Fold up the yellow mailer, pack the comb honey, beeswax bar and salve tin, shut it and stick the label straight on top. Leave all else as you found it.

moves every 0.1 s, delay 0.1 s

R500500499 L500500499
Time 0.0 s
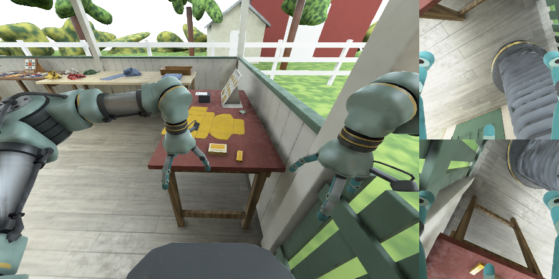C535 R573581310500600500400500501142t500418647i571541647m429541647e631547281 L477588336500600500600500499142t500582647i571459647m429459647e409535317 E500536

B500502499
B501506496
B503512492
B504518488
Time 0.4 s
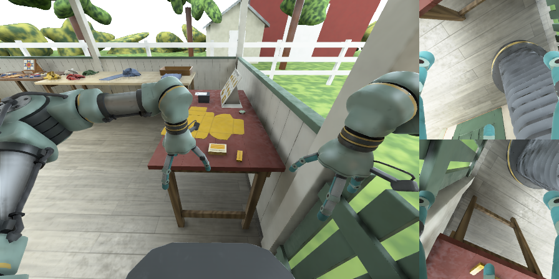C535 R573581310500600500400500501142t500418647i571541647m429541647e631547281 L477587336500600500600500499142t500582647i571459647m429459647e409535317 E500536

R497500500 B505524484
B506530480
B508536476
L498501499 B509541472
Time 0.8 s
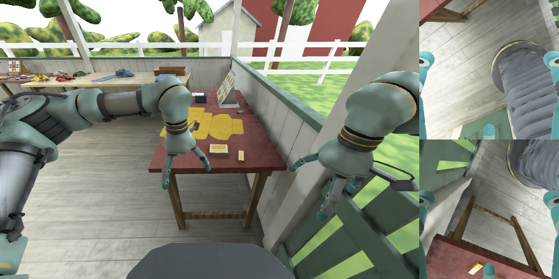C535 R572581310500600500400500501142t500418647i571541647m429541647e632547282 L477588336500600500600500499142t500582647i571459647m429459647e410535316 E500536

B510546469
B511551466
B512555463
B513559460
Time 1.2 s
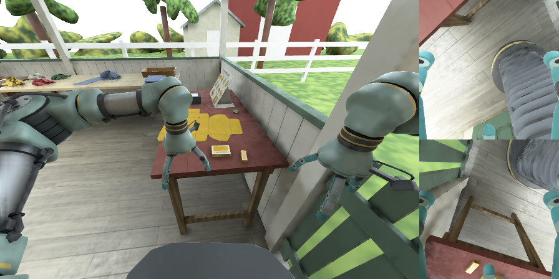C535 R572581310500600500400500501142t500418647i571541647m429541647e633547283 L477588336500600500600500499142t500582647i571459647m429459647e411535316 E500536

B515562458
B516565456
B516568455
B516570453
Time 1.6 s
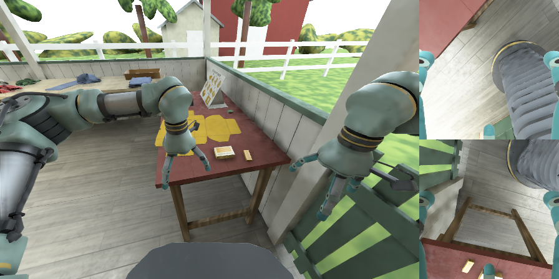C535 R573581310500600500400500501142t500418647i571541647m429541647e633547283 L477588336500600500600500499142t500582647i571459647m429459647e411535315 E500536

B517572452
B517573451
B517573450
B517573450
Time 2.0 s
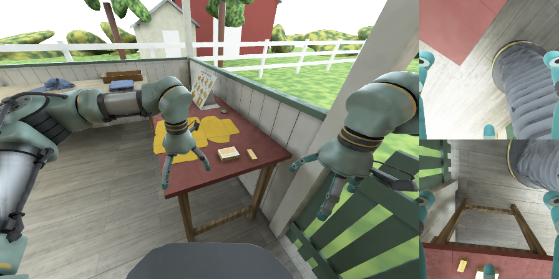C535 R573581310500600500400500501142t500418647i571541647m429541647e634547283 L477588336500600500600500499142t500582647i571459647m429459647e412535315 E500536

B518573451
B517572452
B517571452
B516569453
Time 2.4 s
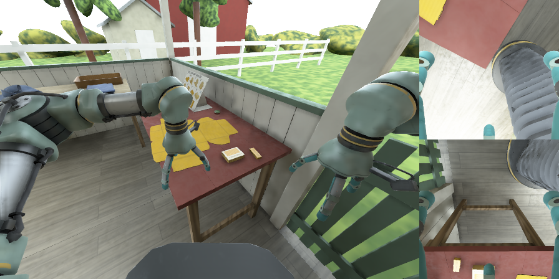C535 R573581310500600500400500501142t500418647i571541647m429541647e634547283 L477588336500600500600500499142t500582647i571459647m429459647e412535315 E500536

B516566455
B514563458
B514560460
B513556462
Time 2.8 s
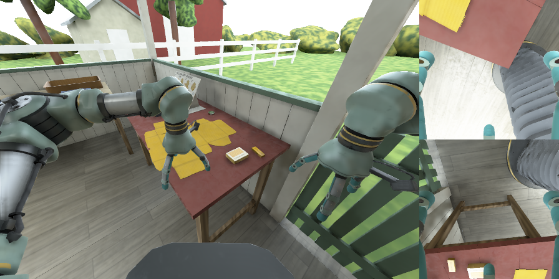C535 R573581310500600500400500501142t500418647i571541647m429541647e634547282 L477588336500600500600500499142t500582647i571459647m429459647e412535315 E500536

B512552465
B510547469
B509542472
B508537475
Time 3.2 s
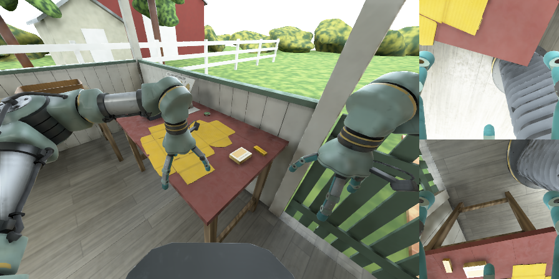C535 R573580310500600500400500501142t500418647i571541647m429541647e633547282 L477588336500600500600500499142t500582647i571459647m429459647e411535316 E500536

B507532478
B505526482
B504520487
B503514491
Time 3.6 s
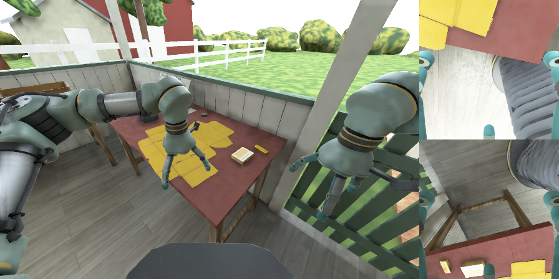C535 R573580310500600500400500501142t500418647i571541647m429541647e632547281 L477588336500600500600500499142t500582647i571459647m429459647e411535316 E500536

B501508495
B500504497
B501505497
B502510493
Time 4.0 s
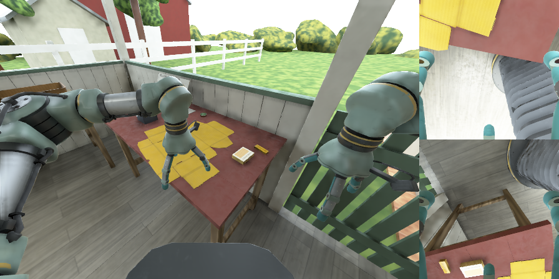C535 R573581310500600500400500501142t500418647i571541647m429541647e631547281 L477588336500600500600500499142t500582647i571459647m429459647e409535317 E500536

B504517489
B505523485
B506529481
B507535476
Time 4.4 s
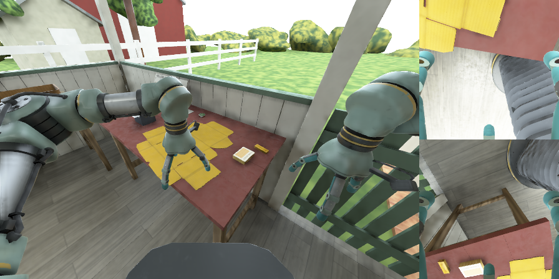C535 R572581310500600500400500501142t500418647i571541647m429541647e632547282 L476588336500600500600500499142t500582647i571459647m429459647e410535316 E500536

B509540473
B510545470
B511550467
B512554463
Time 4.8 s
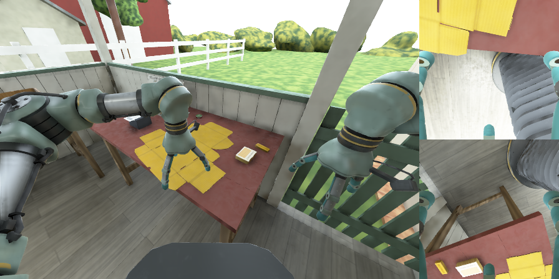C535 R572581310500600500400500501142t500418647i571541647m429541647e633547282 L476588336500600500600500499142t500582647i571459647m429459647e411535316 E500536

B513558460
B514562458
B515565457
B516567455
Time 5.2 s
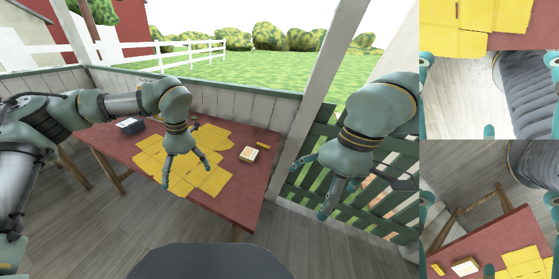C535 R573581310500600500400500501142t500418647i571541647m429541647e633547283 L477588336500600500600500499142t500582647i571459647m429459647e411535315 E500536

B516570453
B517572451
B517573451
B517573451
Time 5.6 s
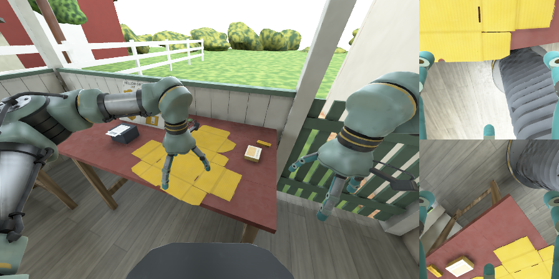C535 R573581310500600500400500501142t500418647i571541647m429541647e634547283 L477588336500600500600500499142t500582647i571459647m429459647e412535315 E500536

B517573451
B518573450
B518572451
B517571452
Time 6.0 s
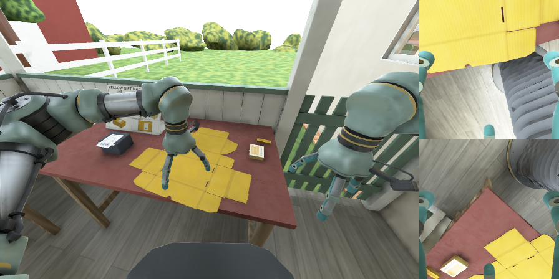C535 R573581310500600500400500501142t500418647i571541647m429541647e634547283 L477588336500600500600500499142t500582647i571459647m429459647e412535315 E500536

B516569454
B515567455
B514563457
B514560459
